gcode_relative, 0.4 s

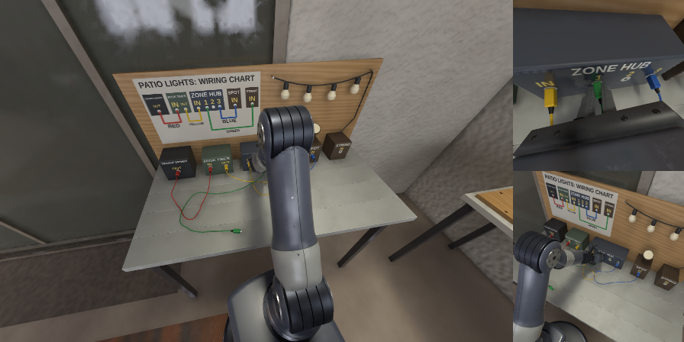R 632 -158 68, 65 -38 -66, -18 -92 36, 14. Camera 18 106 660, 67 -24 -70, -35 -94 -1

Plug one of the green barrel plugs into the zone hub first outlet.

G91 G1 X-0.9 Y0.4 Z0.0 A0.2 B0.2 C-0.2 S27.8
